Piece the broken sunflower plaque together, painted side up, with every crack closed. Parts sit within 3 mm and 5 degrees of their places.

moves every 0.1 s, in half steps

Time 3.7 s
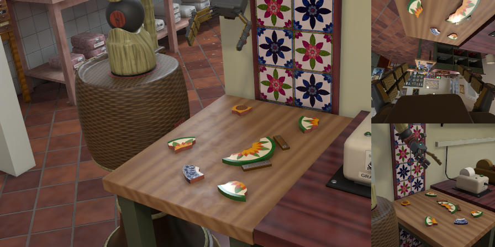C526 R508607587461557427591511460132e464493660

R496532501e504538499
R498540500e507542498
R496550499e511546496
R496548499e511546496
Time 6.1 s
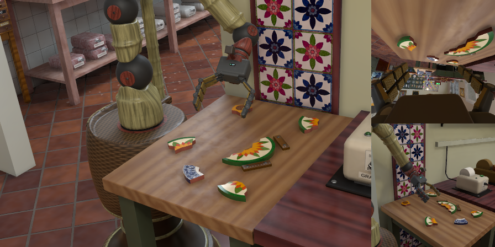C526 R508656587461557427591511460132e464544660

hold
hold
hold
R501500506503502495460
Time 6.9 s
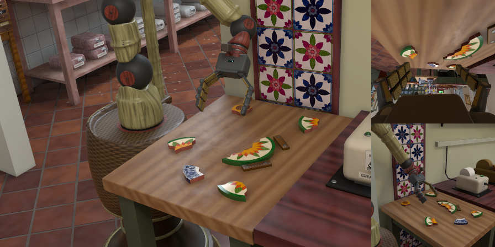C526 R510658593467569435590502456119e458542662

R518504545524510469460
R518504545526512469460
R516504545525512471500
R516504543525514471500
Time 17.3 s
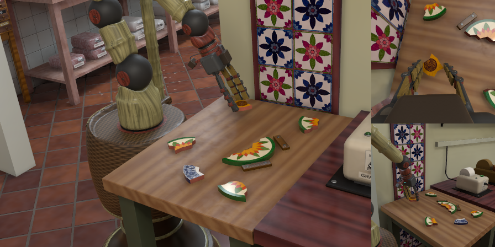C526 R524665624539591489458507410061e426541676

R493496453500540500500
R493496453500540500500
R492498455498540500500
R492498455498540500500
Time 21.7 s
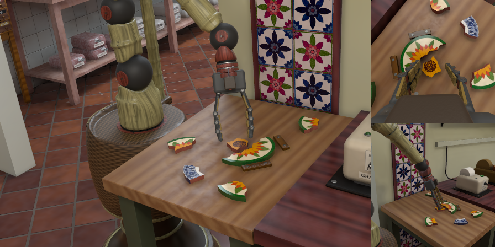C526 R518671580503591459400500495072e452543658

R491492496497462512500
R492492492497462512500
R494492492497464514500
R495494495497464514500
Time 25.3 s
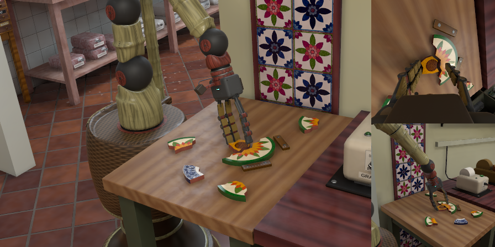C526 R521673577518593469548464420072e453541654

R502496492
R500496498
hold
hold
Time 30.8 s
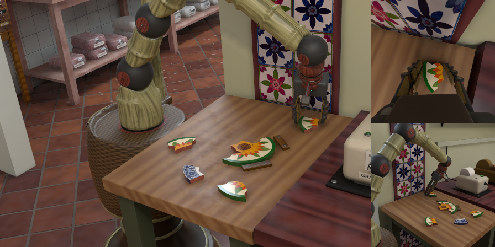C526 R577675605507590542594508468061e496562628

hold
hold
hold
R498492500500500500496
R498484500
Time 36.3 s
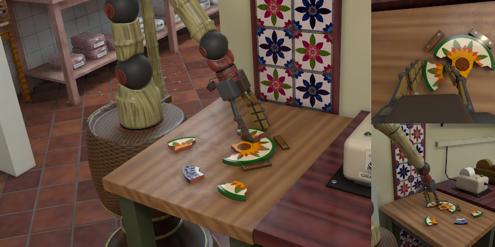C526 R533675592535592481443505418070e453540655

R489492510491488529500
R489490512488488532500
R489490510488488534500
R489490512488486534500
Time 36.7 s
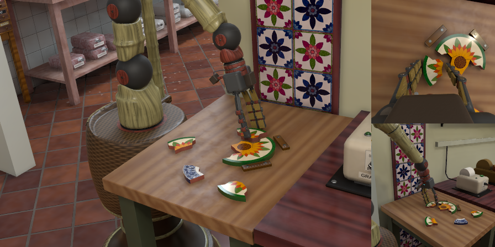C526 R532674594517596476451487414070e456539656

R489490510489486537500
R489492512489486537500
R491494510490488533500
R492496508492490525500
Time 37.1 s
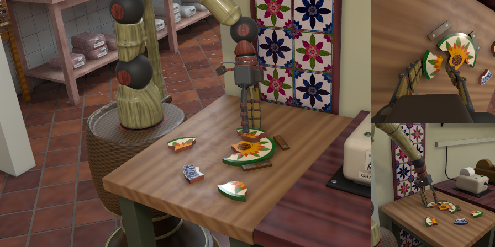C526 R530673596495595469465469411070e462540655

R493496504494494517500
R495496495496496509500
R497498485
R497498477
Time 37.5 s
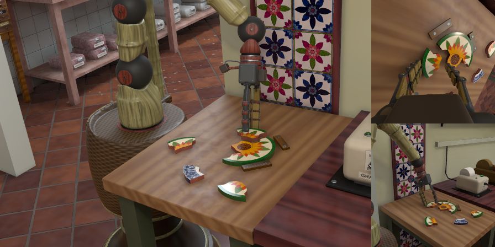C526 R530673595489593465471463411070e466541655

R498498473
R498496473
R498496475
R498496483
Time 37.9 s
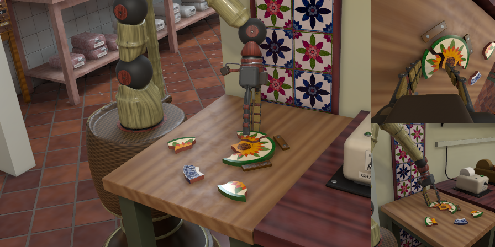C526 R530673590489593466471464411070e467542653

R498498491500500500500
hold
hold
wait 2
R497498497
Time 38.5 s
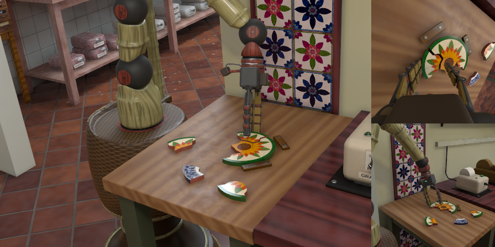C526 R530673589489593466471464411070e467542652

R497498495
R498498493
R500496492
R500496492
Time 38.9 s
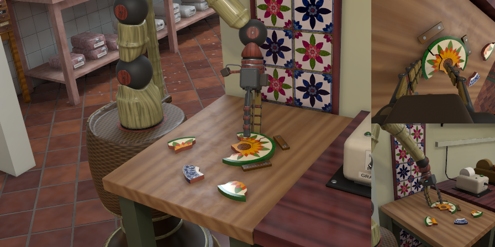C526 R530673588489593466471464411070e468542652

R499496494
hold
hold
hold
R497494503
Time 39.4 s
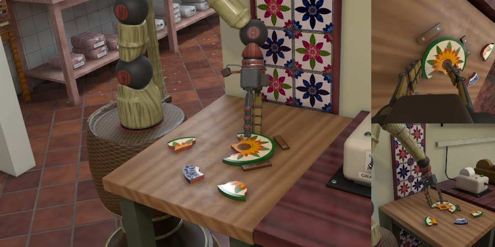C526 R530673587489593466471464411070e468542651

R498488508
R498466510
R496448507500502498532
R485450503499510494500
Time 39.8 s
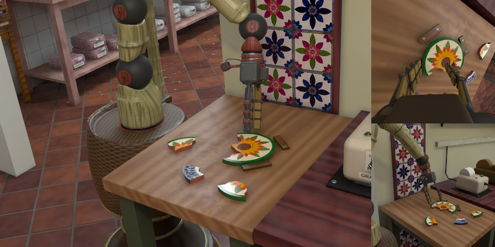C526 R530667589489593466471464412070e464541654

R471468499496522491500
R457486500495530488500
R449496500494534484500
R444500501494536482500
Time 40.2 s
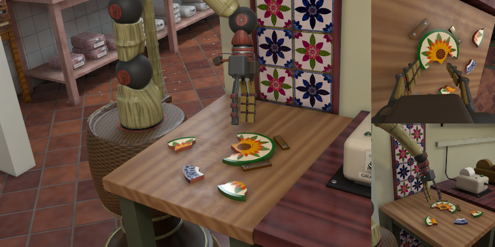C526 R523663589491593464452465420083e456539658

R442502501494538482500
R444502501496538483500
R444502501496536483500
R444500501496536483500
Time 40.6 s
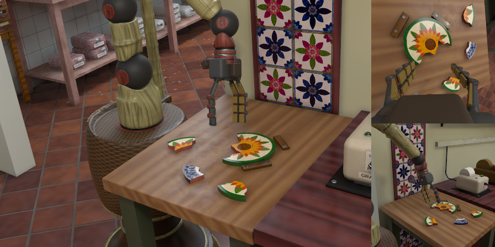C526 R511664589493593464428470437102e447538662

R442500501495536485500
R444500503496536483500
R444500503496536483500
R444500501496536483500
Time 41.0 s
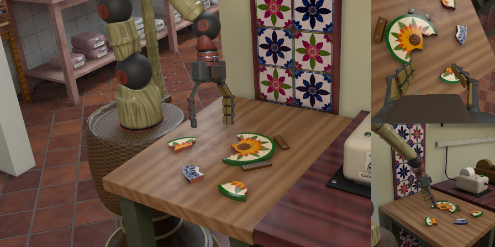C526 R500665589496592462411479459102e439538668

R444500501496536483500
R444502501496536483500e467510533
R444502501496536481500e469512536
R442508503498536481500
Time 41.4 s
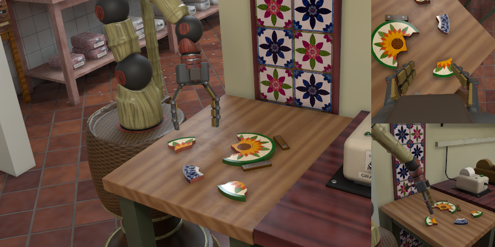C526 R489666590498592461402491484102e432539675

R444512501498536481500
R451518501498534483500
R461520501499530485500
R475514502500518492500
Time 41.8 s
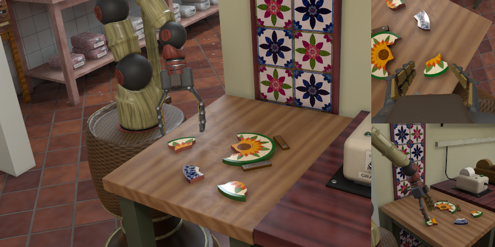C526 R479670590501592460400504508102e429540680

R487508501499508496500
hold
Re491526512
Re491526512
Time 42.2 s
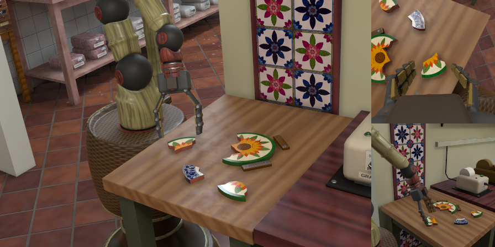C526 R478671590501592460401506511102e429541681

hold
R498498500
R498502500500500502500
R498506500
R498514501e507504487
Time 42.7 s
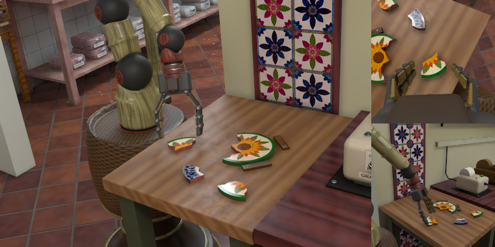C526 R478672590500591460401505511102e430541680

R498520501500502500500
R498520501
R498510500
R498502500
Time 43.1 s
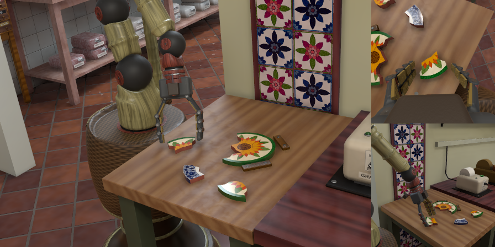C526 R478676590500591460401505512102e432541677

R498500501
R498498501500500500477
hold
hold
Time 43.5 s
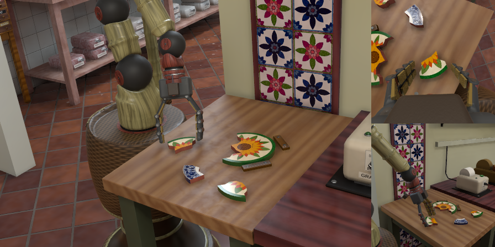C526 R478676590500591460401505512100e432541677

hold
hold
hold
hold
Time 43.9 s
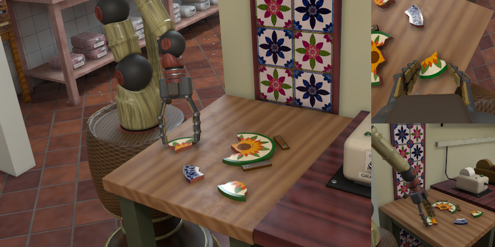C526 R478676590500591460401505512083e432541677

hold
R498498500500500500495
R498490500
R498480500
R500460498500496500500
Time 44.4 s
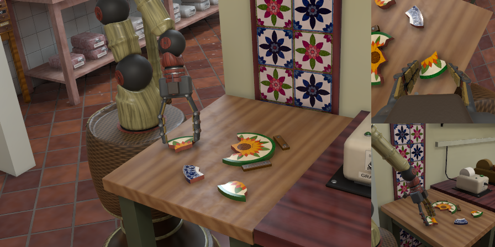C526 R478674590500592460401505512083e431541678

R503446497500490500500
R510452492500480500500
R515472487500468500500
R521488482500462500500
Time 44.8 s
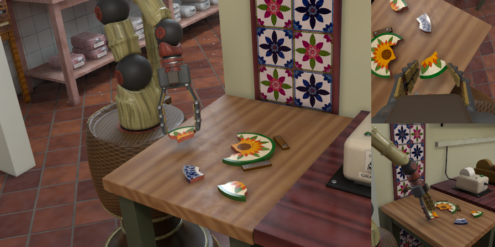C526 R480666589505592460400505498083e428541683

R521494480500462498500
R521496480500462498500
R521498480500460500500
R521496482498460500500
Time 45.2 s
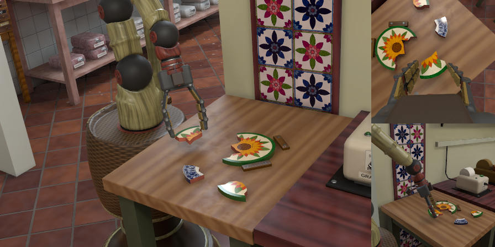C526 R485666584516592464404505471083e432540680

R521498482498460500500
R521498482500460500500
R521498482500460500500
R521496482500460500500
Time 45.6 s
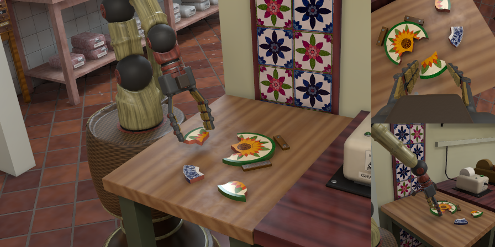C526 R490666581525592470416505446083e436539675

R521496482500460500500
R522498485500460498500
R522498485500460498500
R521496482498460500500
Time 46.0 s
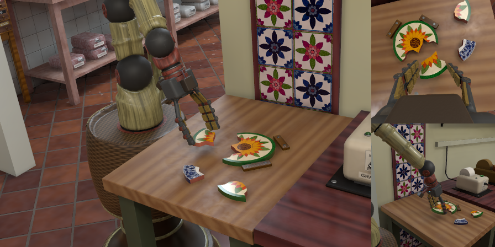C526 R495666577533592479435506424083e439539668

R521496482498460500500
R520498484500460500500
R522500485500460500500
R520506484500460498500
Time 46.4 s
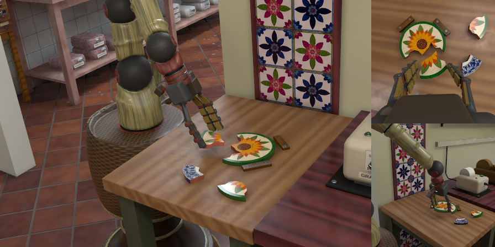C526 R499666574537592489459505409083e443540659

R520514484500462498500
R518518486500466498500
R515518489498470500500
R507512496498480500500
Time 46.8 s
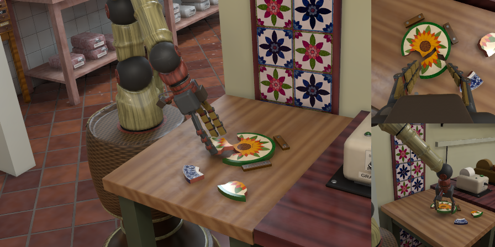C526 R503670570540592499483506402083e447542648

R502506500
Re497520503
hold
R500496502
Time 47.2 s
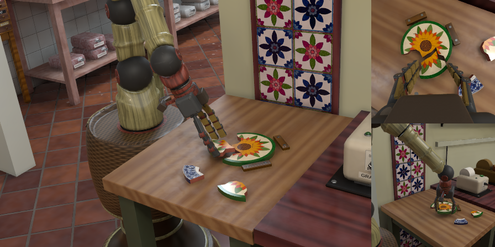C526 R504671570540592500487506401083e447543646

hold
hold
hold
R499496504
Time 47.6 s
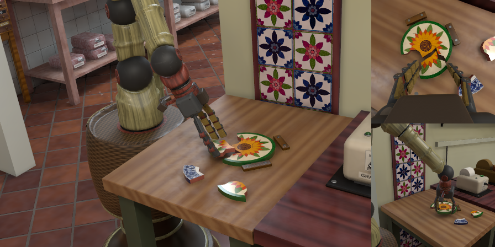C526 R504671570540592500487506401083e447543646

hold
hold
hold
R500498502
R501502502
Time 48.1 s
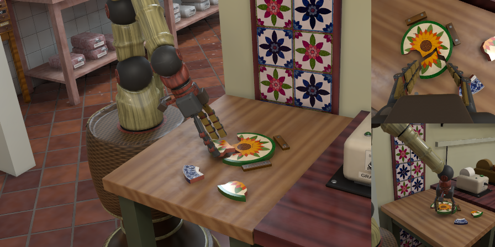C526 R504672570540592500487506401083e447543646

R501510504
R499516504
R500514502
R498508501500500500510
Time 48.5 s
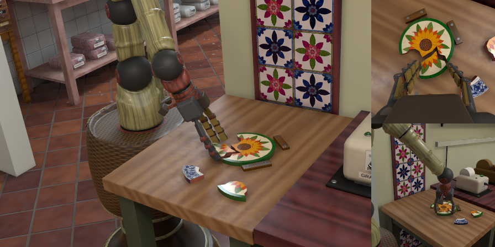C526 R504675570540592500487506401083e448544645

R498502501
hold
R500496502
hold
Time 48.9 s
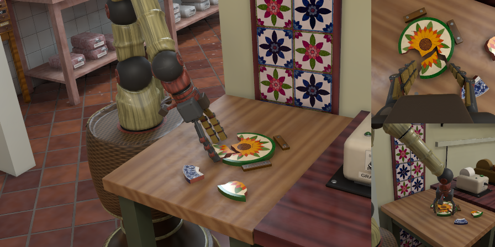C526 R504675571540592500487506401093e448544644

hold
hold
R500490502
R500484502
R500478502
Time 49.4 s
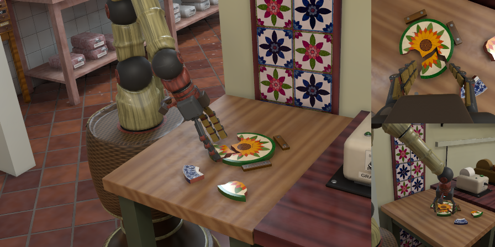C526 R504674571540592500487506401093e448544645

R500480502502502500500
R501484504504510501500
R502488507508520500500
R505490512512528501500
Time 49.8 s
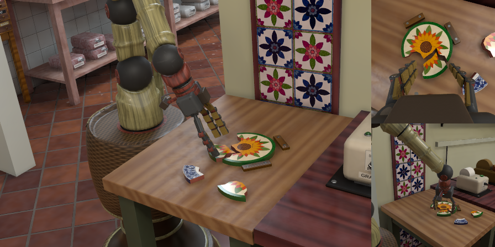C526 R505671571539592500477510403093e447543647

R505490512514534501500
R506492510516536502500
R506492510516536502500
R506494510516536502500
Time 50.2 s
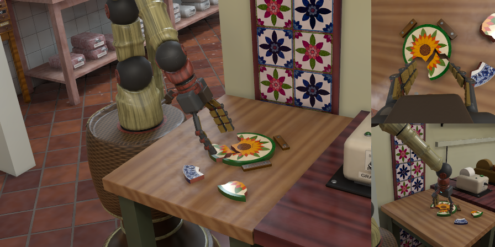C526 R506670573538593500453519414093e447542648

R504492507514536501500
R502492507515534499500
R503492505515534499500
R501496504516536502500
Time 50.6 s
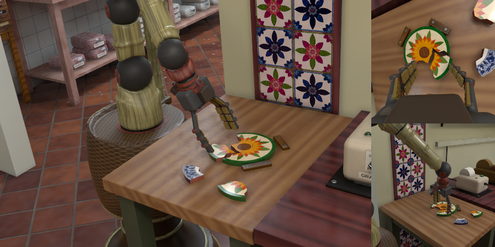C526 R507669574538593500433527431093e447542649

R501496502516536502500
R501494502514536501500
R501494502514534501500
R500496502514534501500
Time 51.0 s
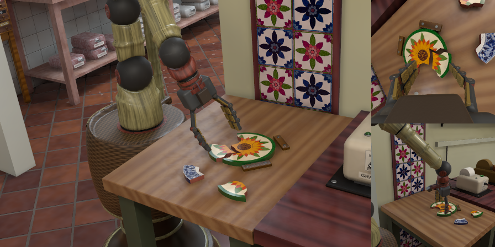C526 R508669574536593501418533453093e448542649

R498498501516536502500
R498496501516536502500
R496496501514534501500
R496498501514534501500
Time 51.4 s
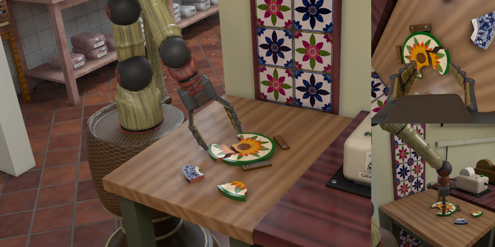C526 R507669574536593502409535479093e448542649

R496500501512532501500
R496502499508522500500
R498506501504510499500
R498514501
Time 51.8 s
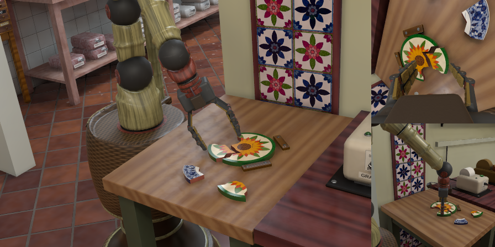C526 R507670574536593502407536494093e448542648

R500518502
R504512499500500500500
R511504496
R515498495
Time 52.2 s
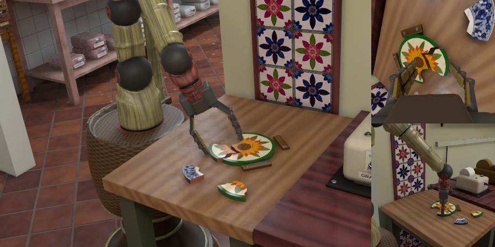C526 R508673573536593503407536494093e449542645

R518496494
R514496495
R509498498
hold
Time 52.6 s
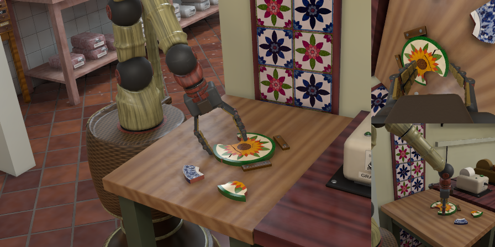C526 R511673572536593502407536494093e451543644

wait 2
R500496500
hold
R502496499
R502496499
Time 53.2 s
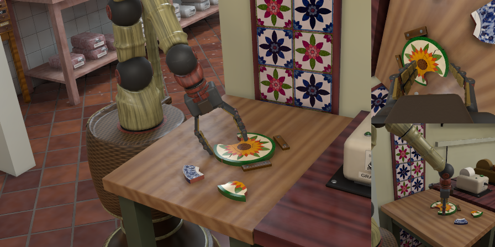C526 R511673572536593502407536494093e451543643

hold
hold
hold
R497494503
R493490504
